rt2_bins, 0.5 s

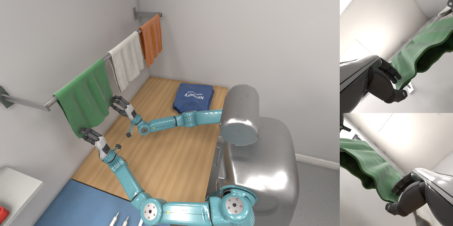R 766 -67 1145, 92 0 39, -39 0 92, 30, tips 15 23 124, 21 67 126, 4 69 125. L 777 155 1149, 92 0 39, 39 0 -92, 29, tips 15 -23 124, 21 -68 126, 4 -67 125. Base. Camera 219 483 1730, 28 -66 -69, -94 -33 -6

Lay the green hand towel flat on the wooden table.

0 128 128 128 128 128 128 219 128 133 128 128 121 128 128 123 128 128 128 128 128 128 128 228 128 123 128 128 136 127 128 134 128 128 128 128
